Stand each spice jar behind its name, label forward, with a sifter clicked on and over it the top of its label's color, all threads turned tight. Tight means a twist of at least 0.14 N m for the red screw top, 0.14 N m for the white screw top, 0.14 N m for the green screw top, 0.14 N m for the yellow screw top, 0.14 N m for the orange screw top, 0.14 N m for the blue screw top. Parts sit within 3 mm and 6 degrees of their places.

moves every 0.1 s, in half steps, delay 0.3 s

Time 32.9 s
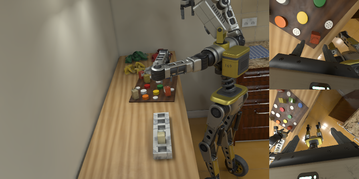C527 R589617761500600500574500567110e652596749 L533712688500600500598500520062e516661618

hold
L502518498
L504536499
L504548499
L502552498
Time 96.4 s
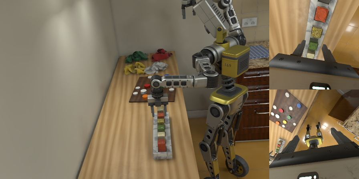C527 R592617763500600500576500565110e655595749 L511708574500600500600500493058e583659571

L499500625
L499502627
L499504627500502498500
L499506625e409504528
L499516623
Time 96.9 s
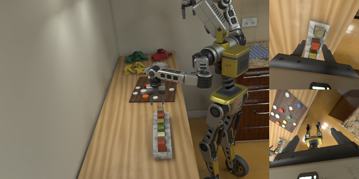C527 R592617763500600500576500565110e654595749 L510708607499600500600501492058e573659572

L498530619
L498542617
L498546617502500500500
L499548615
L499546611502502502500
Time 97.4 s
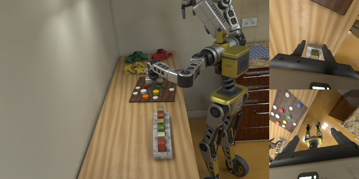C527 R592617763500600500576500565110e654596749 L510712641500600499600500491058e548659581

L498544601
L499540585
L500534563
L499528540
L499520522
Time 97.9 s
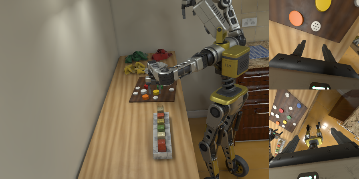C527 R592617763500600500576500565110e654596749 L510724672500600500599500490058e525662601

L499510508
hold
hold
hold
L502512498
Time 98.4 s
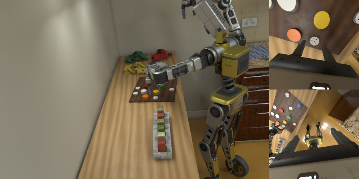C527 R592617763500600500576500565110e654596749 L510731682500600500599500490058e519665611

L502524498
L502532498
L500532500
L500526500
L500518500
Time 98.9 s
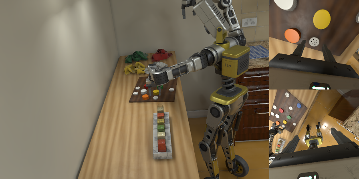C527 R592617763500600500576500565110e654596749 L510734682500600500599500490058e519666611

L500512500
hold
hold
L500500500500500500460
L500500500500500500460
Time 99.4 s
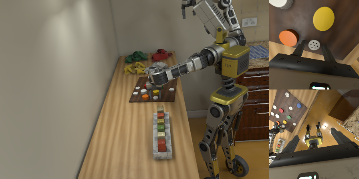C527 R592617763500600500576500565110e654596749 L510740681500600500599500490058e519667612

L500500500500500500460
L500500500500500500490
L500500500500500500490
L500500500500500500490
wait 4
L500476498
L501450494
L501438476
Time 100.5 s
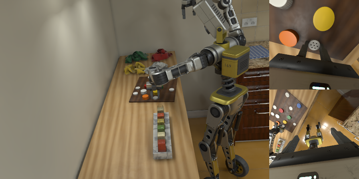C527 R592617763500600500576500565110e654596749 L510740681500600500599500490037e519667612

L501438452
L499444421500498498500
L498448399500496498500
Re502500500 L499448389498496500500e581482412
L500446385498496500500e588492419
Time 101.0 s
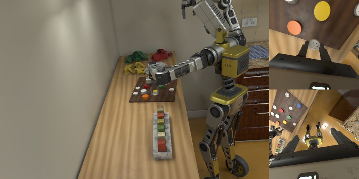C527 R592617763500600500576500565110e654596749 L510726674499600500599501490037e522664605

L500448385498496500500
L498452383498496500500
L498462379498496500500
L499472377500496498500e592498460
L499486375500496500500e585504471
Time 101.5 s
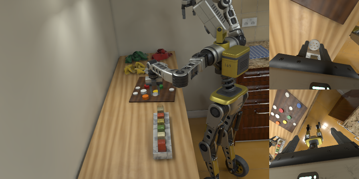C527 R592617763500600500576500565110e654596749 L510712643500600500600500494037e544659583

L497496372498494500500e580504477
L497500370e571500483
L499500373498496500500e558504490
L499500373500496500500
L497502372500496500500
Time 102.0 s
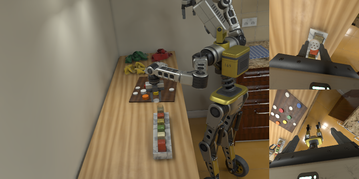C527 R592617763500600500576500565110e654596749 L509707609500600500600500498037e569659572

L497500372498496500500
L499500373498496500500e510500499
L497500372498496502500e498504500
L497500372498496502500e486496502
Re498504498 L497500374498496500500e469494504
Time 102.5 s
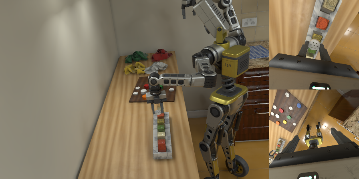C527 R592617763500600500576500565110e655595749 L509707574500600501600500502037e580658571

L496500380498496500500e455498504
L494502396
L495508415498498500500
L496512441
L495516463
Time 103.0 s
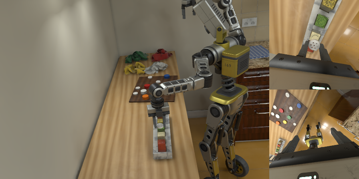C527 R592616763500600500576500565110e654595749 L509707541500600501600500506037e575658571

L494512481498500502500
hold
hold
hold
hold
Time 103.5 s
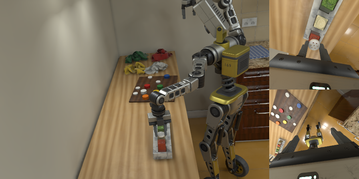C527 R592617763500600500576500565110e655595749 L509710528500600500600500507037e565659574

hold
hold
L498500502
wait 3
L500502500
L500506500
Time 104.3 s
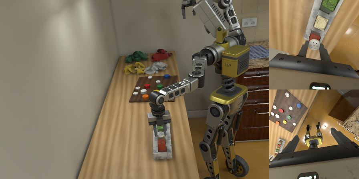C527 R592617763500600500576500565110e655595749 L508710529500600500600500507037e565659574

L500510500
L502510500
L502510500
L500510500
L500510500
L500510500
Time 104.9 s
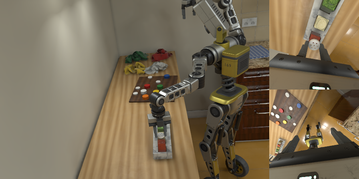C527 R592617763500600500576500565110e655595749 L508712529500600500600500507037e565659573

L500510500
L500510500
L500510500
L500512500
L500510500
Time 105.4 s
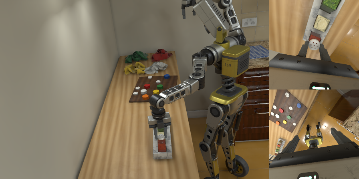C527 R592617763500600500576500565110e655595749 L508715529500600500600500507037e565661573

L500500500
hold
hold
hold
hold
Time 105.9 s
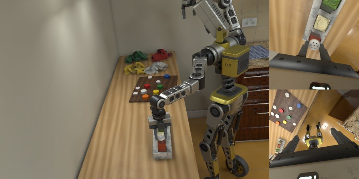C527 R592617763500600500576500565110e655595749 L508716529500600500600500507037e565661573

hold
L500506500
L500512500
L500516500
L500522500
L500524500
L500526500
hold
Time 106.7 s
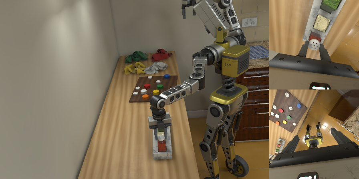C527 R592617763500600500576500565110e655595749 L508716529499600500600501507037e565661573

hold
hold
L500514500
L500504500503500496515
L500502502
L500500502500500500500
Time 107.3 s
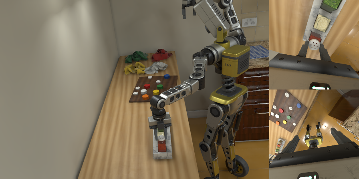C527 R593617763500600500576500565110e655595749 L508716529499600499600501507037e565662573

hold
L500494500
L496478501
L489458505500500500504
L472458514
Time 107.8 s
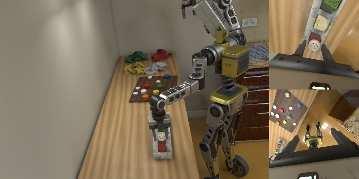C527 R592617763500600500576500565110e655595749 L508716529500600500600500507052e565661573

L452472528
L427488545
L411498561
L407504578
L413508591e448510525
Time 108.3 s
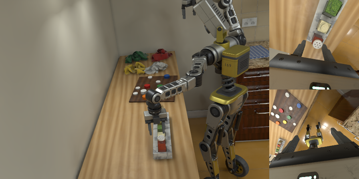C527 R592617763500600500576500565110e655595749 L502708532500600500600500507056e560657575

L425510603
L439510611
L458512617
L473512624
L491510626e505506497
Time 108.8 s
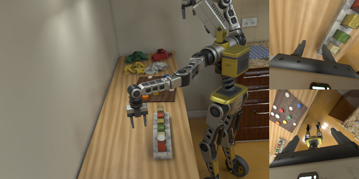C527 R592617763500600500576500565110e655595749 L479709554500600500600500507056e546658582

L505510628e503510496
L517508625
L527508625
L536508622
L544508621
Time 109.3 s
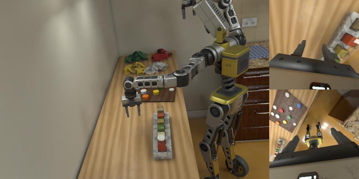C527 R592617763500600500576500565110e655595749 L473712588500600499600500507056e545659582

L551508618e491504505
L553510616e485508510
L557514615e478504515
L562516611e471502520
L564518608e466504526
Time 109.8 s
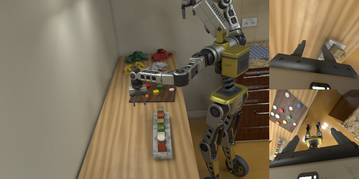C527 R592617763500600500576500565110e655595749 L484714621500600499600500507056e545658583

L566520608
L570520606
L573518605
L575518603
L575518603
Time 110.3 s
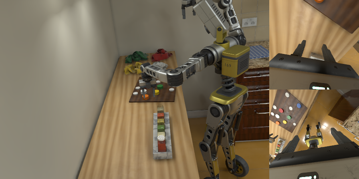C527 R592617763500600500576500565110e655595749 L501719652500600499600500507056e536659589

L577518601
L577516601e444516603
L578516597e451512610
L576516593
L568516580
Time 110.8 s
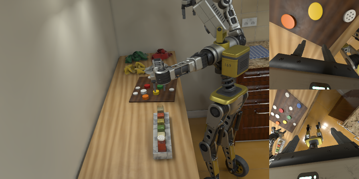C527 R592617763500600500576500565110e655595749 L521724680500600499600500507056e521663608

L556514566
L540516546
L526518530
L512512514
hold
